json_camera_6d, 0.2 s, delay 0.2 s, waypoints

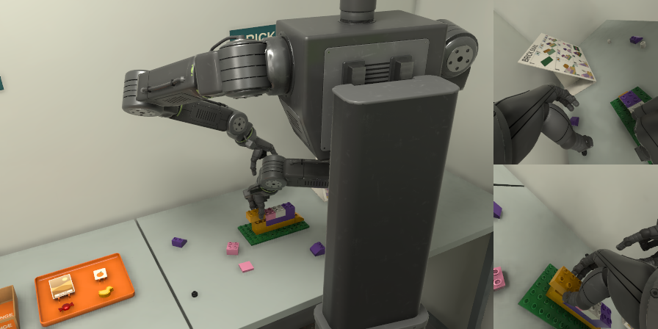R 32 136 1347, 6 88 47, -39 -42 82, 26, tips 13 18 104, 18 57 106, 4 57 105, -8 35 47, -18 35 43. L 52 12 1412, 3 88 46, -82 29 -49, 55, tips 12 -5 104, 19 -73 105, 5 -73 105, -8 -34 56, -18 -33 50. Base. Camera 817, -3 -89 -46
{"right": {"position": [0.032, 0.136, 1.347], "rotation": [-0.917, 0.239, -0.319, -0.393, -0.415, 0.820], "gripper": 0.026, "thumb": [0.013, 0.018, 0.104], "index": [0.018, 0.057, 0.106], "middle": [0.004, 0.057, 0.105], "ring": [-0.008, 0.035, 0.047], "little": [-0.018, 0.035, 0.043]}, "left": {"position": [0.052, 0.012, 1.412], "rotation": [0.571, 0.366, -0.735, -0.820, 0.288, -0.494], "gripper": 0.055, "thumb": [0.012, -0.005, 0.104], "index": [0.019, -0.073, 0.105], "middle": [0.005, -0.073, 0.105], "ring": [-0.008, -0.034, 0.056], "little": [-0.018, -0.033, 0.050]}, "base": [0.000, 0.000, 0.000]}

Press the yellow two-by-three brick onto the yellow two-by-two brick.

{"right": {"position": [0.034, 0.141, 1.353], "rotation": [-0.915, 0.244, -0.322, -0.399, -0.414, 0.818], "gripper": 0.011, "thumb": [0.016, 0.049, 0.093], "index": [0.017, 0.039, 0.100], "middle": [0.005, 0.041, 0.099], "ring": [-0.009, 0.036, 0.047], "little": [-0.018, 0.034, 0.044]}, "left": {"position": [0.051, 0.012, 1.412], "rotation": [0.571, 0.365, -0.735, -0.820, 0.294, -0.491], "gripper": 0.056, "thumb": [0.013, -0.004, 0.104], "index": [0.019, -0.074, 0.105], "middle": [0.005, -0.073, 0.105], "ring": [-0.008, -0.034, 0.056], "little": [-0.018, -0.033, 0.050]}, "base": [0.000, 0.000, 0.000]}
